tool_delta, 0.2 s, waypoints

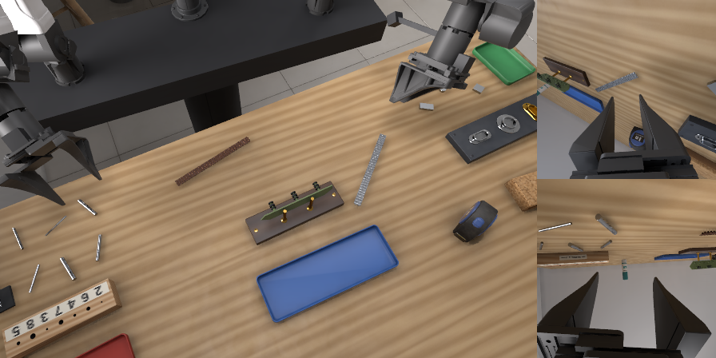R -347 593 274, 57 49 -66, 81 -16 57, 75. L 259 581 467, -27 81 -52, 75 52 41, 34. Camera 670, -1 90 44, 100 1 0

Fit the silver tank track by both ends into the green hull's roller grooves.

L492495519494503540500
